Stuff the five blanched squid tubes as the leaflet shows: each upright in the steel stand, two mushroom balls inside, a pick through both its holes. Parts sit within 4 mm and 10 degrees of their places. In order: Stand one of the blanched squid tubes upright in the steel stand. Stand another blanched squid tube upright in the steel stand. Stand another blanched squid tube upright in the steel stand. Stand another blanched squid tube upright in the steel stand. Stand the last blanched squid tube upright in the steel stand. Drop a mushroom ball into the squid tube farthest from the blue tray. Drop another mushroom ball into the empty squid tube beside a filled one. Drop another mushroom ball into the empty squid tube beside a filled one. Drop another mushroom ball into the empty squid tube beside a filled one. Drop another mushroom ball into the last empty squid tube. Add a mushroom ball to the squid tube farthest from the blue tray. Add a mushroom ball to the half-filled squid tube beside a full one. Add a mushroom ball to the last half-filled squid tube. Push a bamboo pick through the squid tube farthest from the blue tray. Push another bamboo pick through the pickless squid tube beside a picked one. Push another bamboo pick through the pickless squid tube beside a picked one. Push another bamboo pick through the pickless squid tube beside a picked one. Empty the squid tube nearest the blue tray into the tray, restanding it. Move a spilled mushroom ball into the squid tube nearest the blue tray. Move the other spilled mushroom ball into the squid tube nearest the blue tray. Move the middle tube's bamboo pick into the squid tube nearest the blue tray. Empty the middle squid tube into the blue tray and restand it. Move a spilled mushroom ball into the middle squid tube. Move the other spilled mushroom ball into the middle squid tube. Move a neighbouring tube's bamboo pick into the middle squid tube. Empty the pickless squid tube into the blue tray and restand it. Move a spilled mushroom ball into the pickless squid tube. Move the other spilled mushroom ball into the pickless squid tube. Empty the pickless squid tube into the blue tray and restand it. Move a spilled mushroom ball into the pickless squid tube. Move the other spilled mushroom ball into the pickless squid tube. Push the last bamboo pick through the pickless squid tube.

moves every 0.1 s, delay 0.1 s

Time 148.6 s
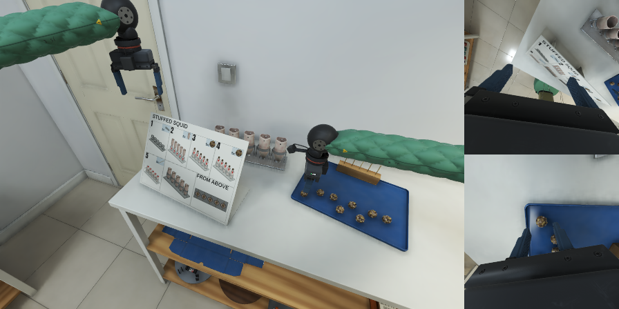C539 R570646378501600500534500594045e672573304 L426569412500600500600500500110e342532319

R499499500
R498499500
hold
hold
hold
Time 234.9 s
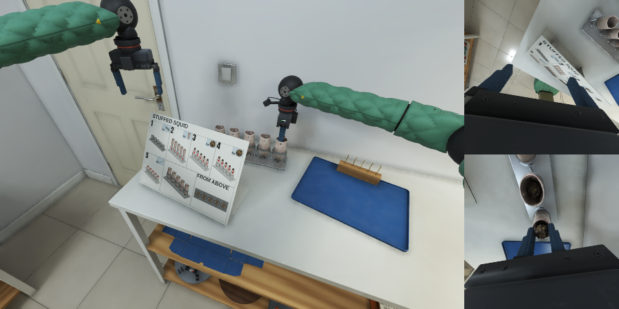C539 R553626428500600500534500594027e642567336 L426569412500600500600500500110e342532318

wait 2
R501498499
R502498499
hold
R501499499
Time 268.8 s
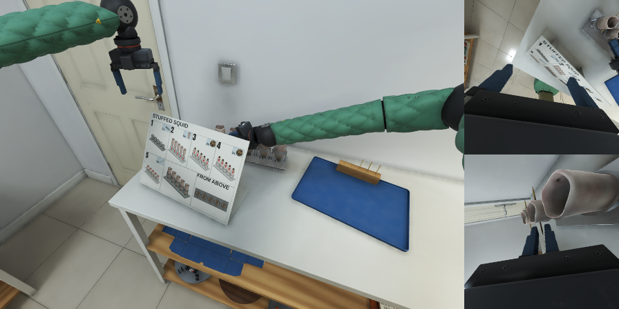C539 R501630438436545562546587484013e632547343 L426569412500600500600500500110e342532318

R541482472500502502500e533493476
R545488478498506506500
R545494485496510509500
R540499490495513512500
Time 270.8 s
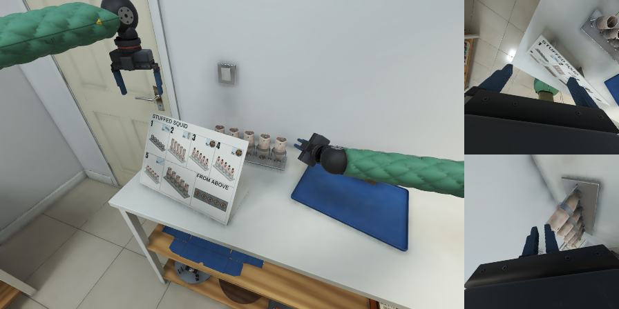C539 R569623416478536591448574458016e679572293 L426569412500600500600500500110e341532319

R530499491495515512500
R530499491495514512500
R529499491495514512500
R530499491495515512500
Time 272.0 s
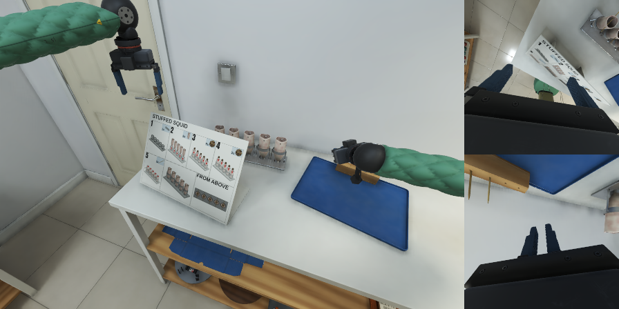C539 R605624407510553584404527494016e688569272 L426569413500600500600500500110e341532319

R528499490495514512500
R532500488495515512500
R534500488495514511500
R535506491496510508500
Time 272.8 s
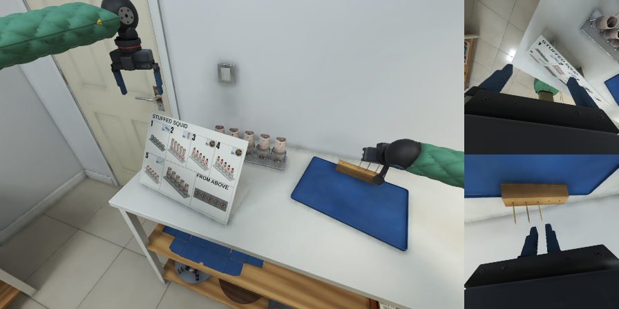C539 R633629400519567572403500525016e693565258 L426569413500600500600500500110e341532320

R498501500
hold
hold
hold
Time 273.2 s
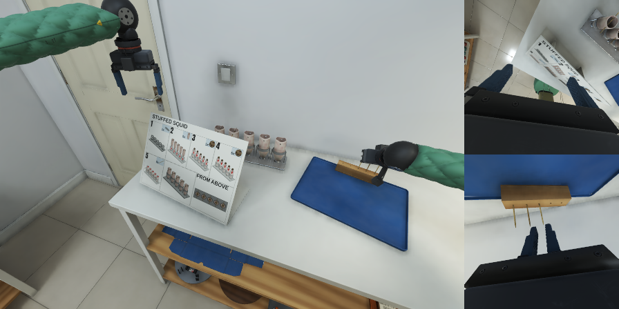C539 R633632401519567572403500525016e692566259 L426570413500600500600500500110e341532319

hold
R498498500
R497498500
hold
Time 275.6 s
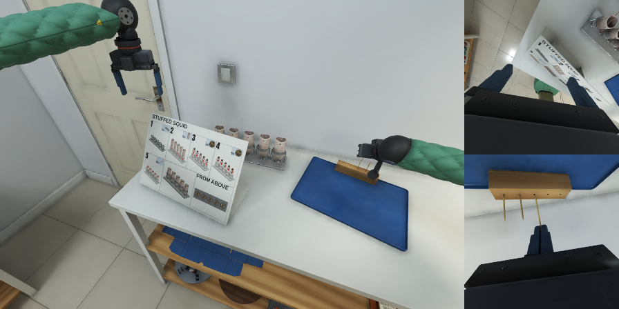C539 R633628407520565573403502525001e691567264 L426569413500600500600500500110e341532319

R464480500502493492500
R463490501503490488500
R468495500503488486500
R474496499503488485500
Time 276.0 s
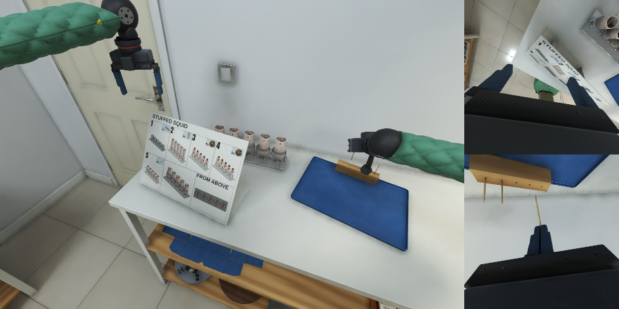C539 R620620408520560577402514514001e690566269 L426569413500600500600500500110e341532319

R473496499503488485500
R473497500503488485500
R473497500503487486500
R472497500504487485500
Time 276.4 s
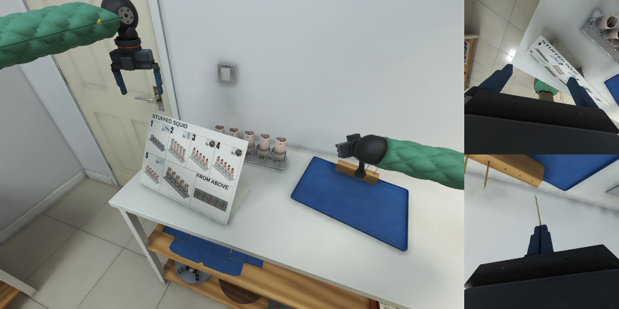C539 R609620408518553583406535498001e688568274 L426569413500600500600500500110e341532319

R473496500504487485500e493504517
R473497499503487485500e493503517
R473496499503487485500e493502517
R473497499503487486500e492502518
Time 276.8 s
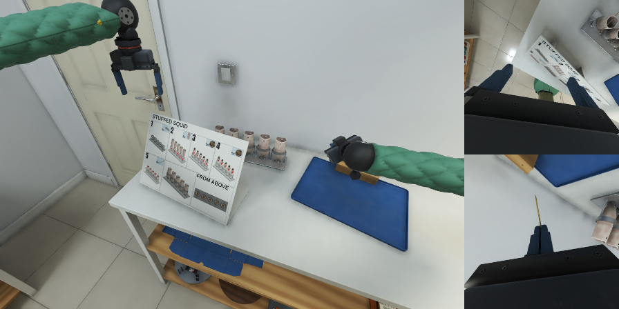C539 R598619408512546588418555483001e686569279 L426569413500600500600500500110e341532319

R473496500504487486500
R473497500503488485500
R473497499503488485500
R473497499503487485500
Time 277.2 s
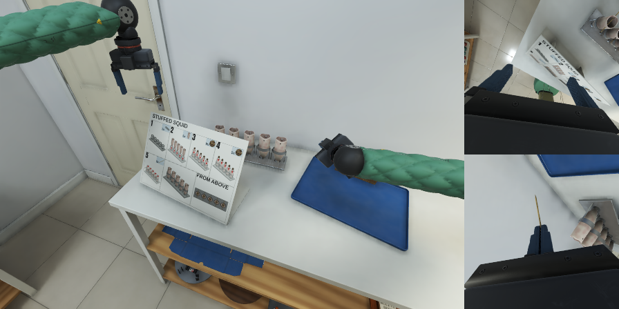C539 R587618409505540592436572472001e684570284 L426569413500600500600500500110e341532319

R473497499504487486500
R472496499504487486500
R472497498503488485500e491498519
R472497499503488485500e490497520
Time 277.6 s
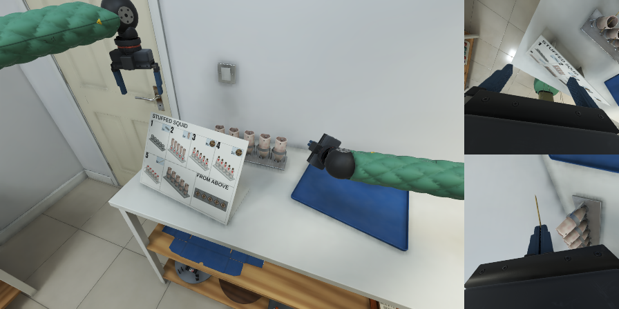C539 R577618409497535593455583467001e681570289 L426569413500600500600500500110e341532319

R473498499503487486500e490498518
R473498499503487485500e490499518
R473497498503487485500e488496520
R472498498503487485500
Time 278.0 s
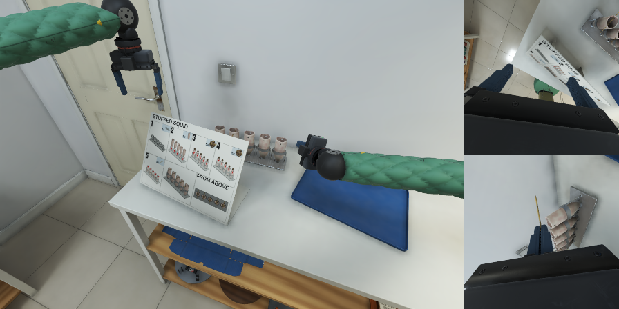C539 R566617409487533593481592465001e679569295 L426569412500600500600500500110e342532319

R473498499503487486500
R473498499503487486500
R473498498503488486500
R473499498503488485500e485490523
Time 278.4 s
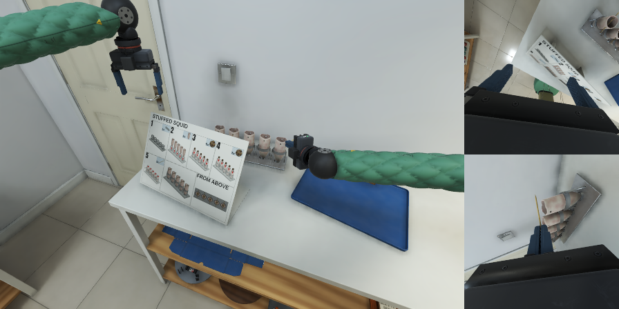C539 R554617408477533592507594468001e675566301 L426569412500600500600500500110e342532319

R472500499504487485500e485489523
R472501500503487485500e485488523
R470503500503488486500e481491526
R462506502502490489500e473494534
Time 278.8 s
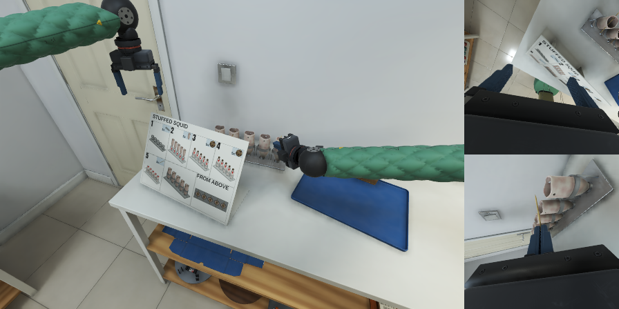C539 R541618409467535588536591477001e670562309 L426569412500600500600500500110e342532319

R453511504501492492500e464498542
R449516507501496495500
R449518510
R459518509
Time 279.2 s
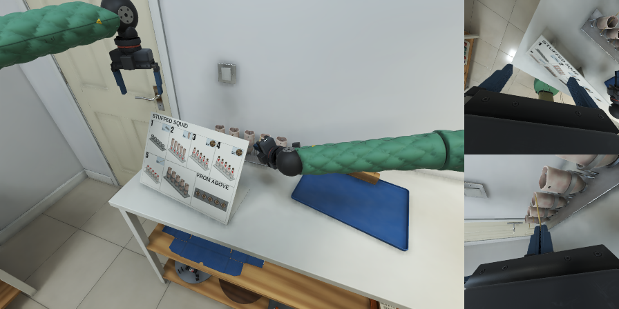C539 R521624411463537585547586483001e657561324 L426569412500600500600500500110e342532319

R470515508e470514525
R483509506e478508517
R493504505
R499501504
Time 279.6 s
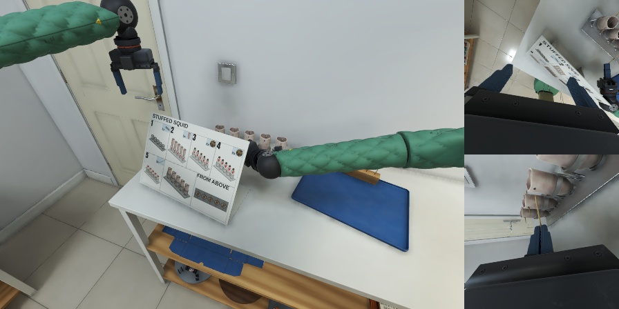C539 R510630415463537585547586483001e646566334 L426569412500600500600500500110e342532318

R500500503
R500499501
hold
hold
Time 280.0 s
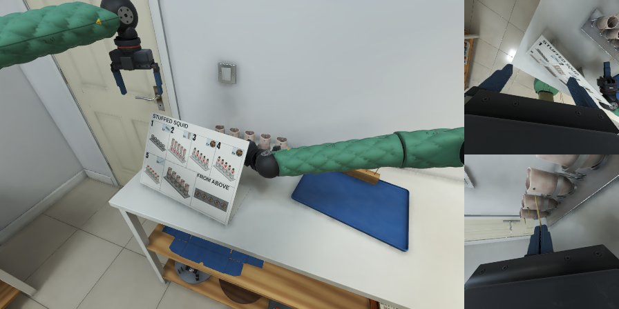C539 R510630416463537585547586483001e644567335 L426569412500600500600500500110e342532318

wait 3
R502499499
R503499499
hold
hold
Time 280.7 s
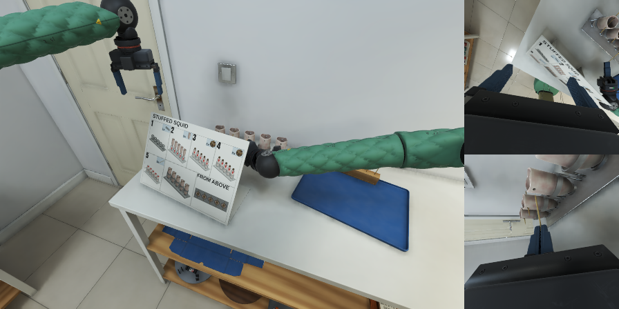C539 R510630416463537585547586483001e644567335 L426569412500600500600500500110e342532318

hold
R503497501498499501500
R505495504497499502500
R506496508
R506498510
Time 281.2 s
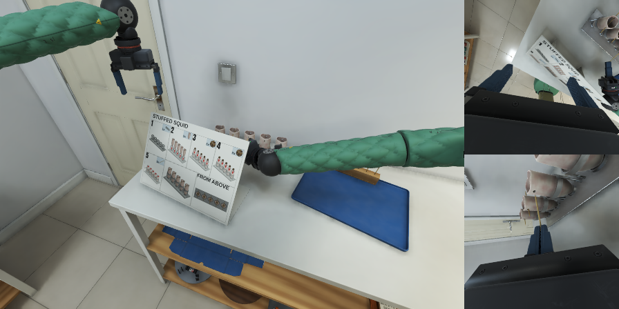C539 R511630417462538584546587482001e646566334 L426569412500600500600500500110e342532318

R506499512
R506499512
R506499514
R507499516
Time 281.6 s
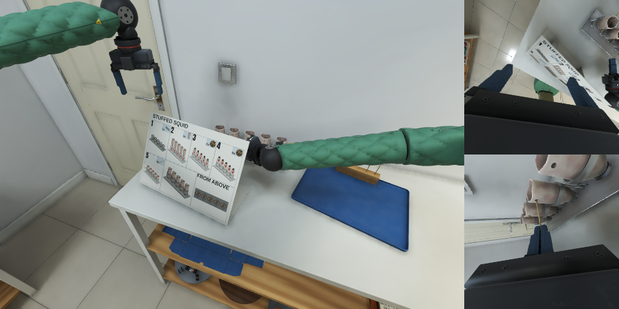C539 R513630422461539584546587481001e646565334 L426569412500600500600500500110e342532318

R507499517e494497505
R507499516
R507498516
R507500514
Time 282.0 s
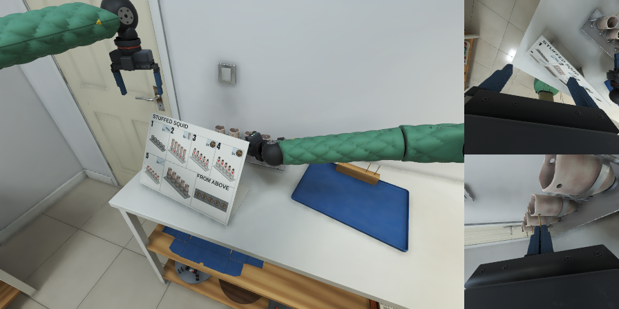C539 R515630429461539584546587481001e645564334 L426570412500600500600500500110e342532318

R504499508
R502498502500500500513
hold
R501498499
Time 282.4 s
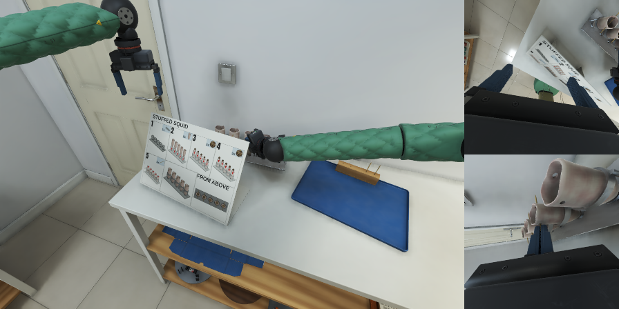C539 R517631434461539584546587481001e645564335 L426570412500600500600500500110e342532318

hold
hold
hold
R505494488
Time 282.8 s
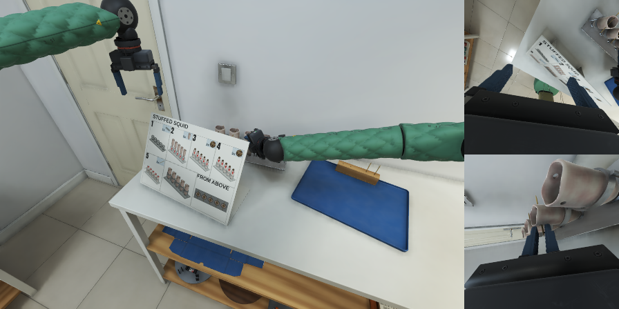C539 R517631434461539584546587481014e645564335 L426570412500600500600500500110e342532318

R512488477
R524484469
R533484466500501501500e528493475
R539489474498506506500e529498473
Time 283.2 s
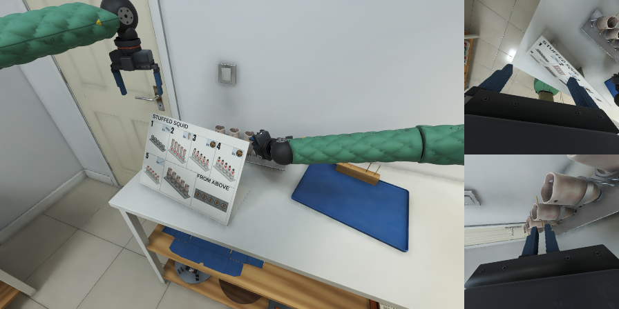C539 R524626424462539584546587481014e652562329 L426570412500600500600500500110e342532318

R541494484496510510500e526509473
R538497492496513512500e519515478
R533498494496514513500e513515483
R528499494496514513500e511512486
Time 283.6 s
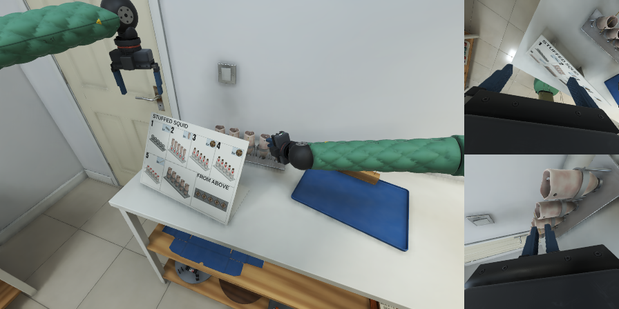C539 R539623419469538587530591471014e663563317 L426569412500600500600500500110e341532319

R528498494496514513500
R528497493496514513500
R529498493496513513500
R529498494496513512500
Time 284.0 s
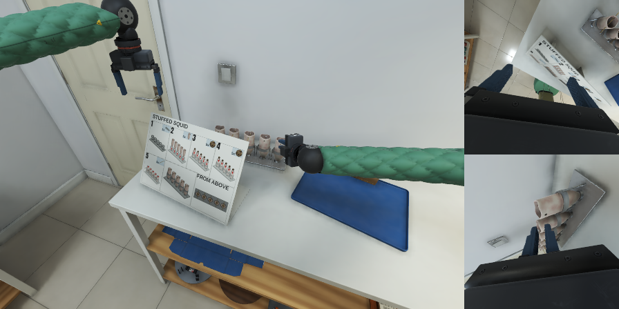C539 R551623416479539590505592462014e669568309 L426570412500600500600500500110e342532319

R528498494496514512500
R529498493495514513500e508503488
R528499493495513513500e507501489
R528498493496514512500e506502490
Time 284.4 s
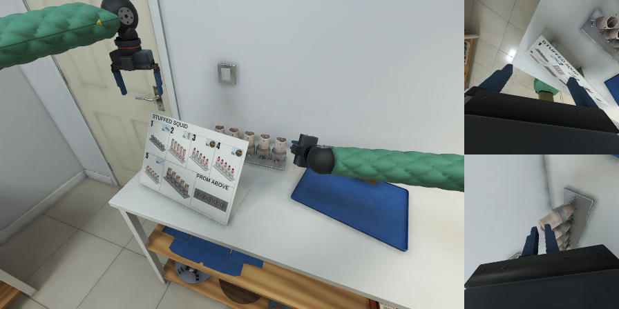C539 R564623414490542590480588457014e674570302 L426569412500600500600500500110e341532319

R527498493496514512500e506503490
R528498493496514512500e507501489
R529499493496514513503
R528499493496514513500
